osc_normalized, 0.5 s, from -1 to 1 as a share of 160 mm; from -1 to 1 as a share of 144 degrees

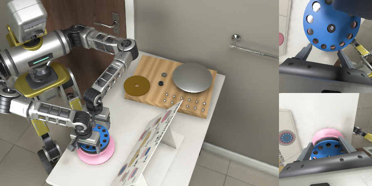R 533 -1 106, 1 -1 -100, -75 -66 0, 84. L 447 96 104, -1 1 -100, -74 -67 0, 85. Base. Camera 1226 -179 1307, -53 34 -77, 55 84 -1

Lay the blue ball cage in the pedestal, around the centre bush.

[-0.002, -0.003, -0.036, 0.000, 0.000, 0.000, -0.50, -0.001, -0.001, -0.034, 0.000, 0.000, 0.000, -0.51, 0.000, 0.000, 0.000]
